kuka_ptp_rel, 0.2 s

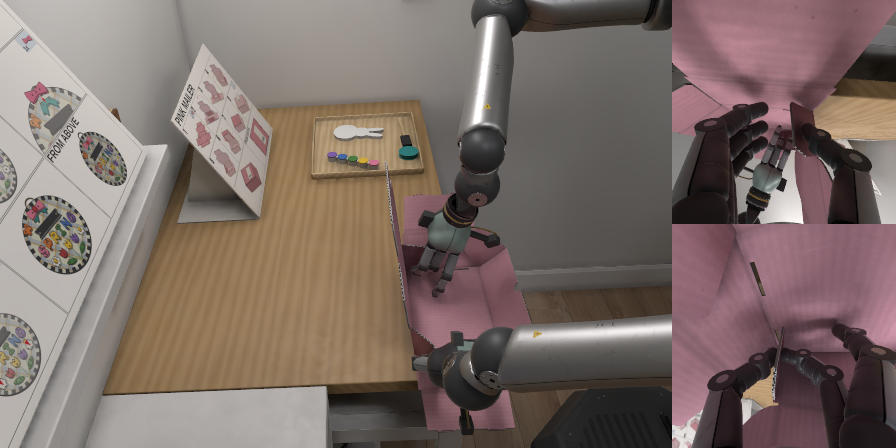R joints 91 7 -120 89 -72 -19 92, 555 -86 41, 31 -24 -92, 16 97 -20, 0, tips 0 -13 142, 23 62 148, 0 1 142, -23 21 147. L joints 73 50 -102 80 -36 34 -54, 554 171 47, 0 -74 -67, 100 -1 1, 37, tips 0 28 145, 23 -26 147, 0 -26 146, -23 -26 146. Torso joints 769. Base. Camera 700 901 890, 2 -80 -60, -100 1 -6

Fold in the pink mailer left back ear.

L: PTP_REL {A1 -0.02, A2 -0.10, A3 0.02, A4 -0.07, A5 0.03, A6 -0.02, A7 0.03}
L: GRIP(35.9)
